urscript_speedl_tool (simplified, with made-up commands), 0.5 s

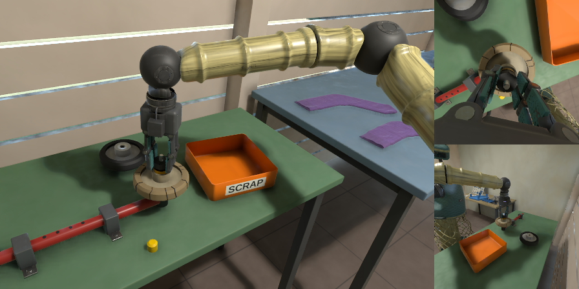R -93 471 641, 0 100 0, 99 0 -15, 33. Camera 628, 5 54 84, 100 -9 0

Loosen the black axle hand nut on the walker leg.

speedl(in_tool([0.000, 0.000, 0.000, 0.00, 0.00, -1.94]), a=5)
rq_move(254)
